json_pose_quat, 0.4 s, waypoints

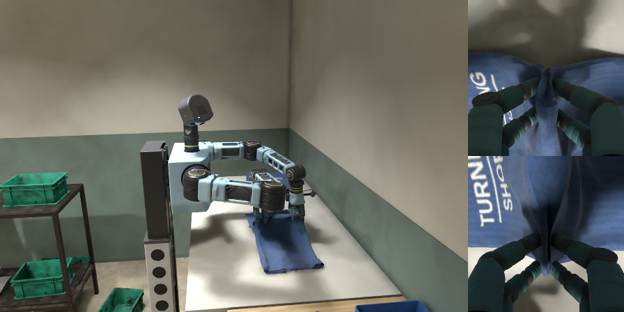R 349 5 98, 4 10 -99, 1 -100 -10, 5, tips 19 -10 131, 19 11 130, -19 10 131, -19 -10 132. L 517 7 98, 5 4 -100, 1 -100 -4, 4, tips 18 11 128, 19 -10 128, -19 -11 129, -19 10 128. Base. Camera 111 -1409 801, 8 96 -27, 100 -9 -2
{"right": {"position": [0.349, 0.005, 0.098], "rotation": [0.049, -0.999, -0.001, -0.022], "gripper": 0.005, "thumb": [0.019, -0.010, 0.131], "index": [0.019, 0.011, 0.130], "middle": [-0.019, 0.010, 0.131], "ring": [-0.019, -0.010, 0.132]}, "left": {"position": [0.517, 0.007, 0.098], "rotation": [0.021, -0.999, -0.002, -0.027], "gripper": 0.004, "thumb": [0.018, 0.011, 0.128], "index": [0.019, -0.010, 0.128], "middle": [-0.019, -0.011, 0.129], "ring": [-0.019, 0.010, 0.128]}, "base": [0.000, 0.000, 0.000]}

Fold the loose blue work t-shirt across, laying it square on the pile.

{"right": {"position": [0.349, 0.033, 0.148], "rotation": [0.090, -0.995, -0.006, -0.046], "gripper": 0.000, "thumb": [0.019, 0.017, 0.114], "index": [0.019, -0.026, 0.105], "middle": [-0.019, -0.028, 0.103], "ring": [-0.019, 0.029, 0.102]}, "left": {"position": [0.517, 0.034, 0.147], "rotation": [0.042, -0.998, -0.002, -0.043], "gripper": 0.000, "thumb": [0.018, -0.009, 0.118], "index": [0.019, 0.021, 0.109], "middle": [-0.019, 0.021, 0.108], "ring": [-0.019, -0.020, 0.109]}}
